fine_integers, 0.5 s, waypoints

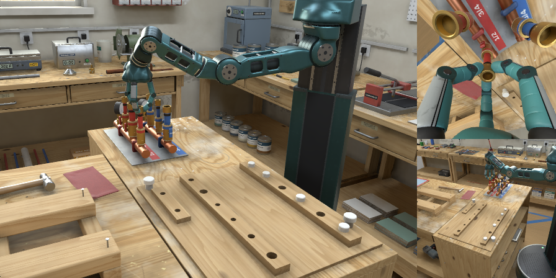R 496 -464 182, 0 3 -100, 13 99 2, 17, tips 0 -14 151, 15 9 151, -16 9 151. Base. Camera 1510 380 594, -81 -46 -37, -50 87 3
49553,-46388,18229,-1984,-31325,-392,1680,0,-1413,15119,1512,873,15122,-1603,926,15125,0,0,0

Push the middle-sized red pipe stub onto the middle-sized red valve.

49539,-46463,15278,-1980,-31298,-503,2960,0,1692,12960,-2388,-1227,11653,2297,-1174,11625,-1,0,2
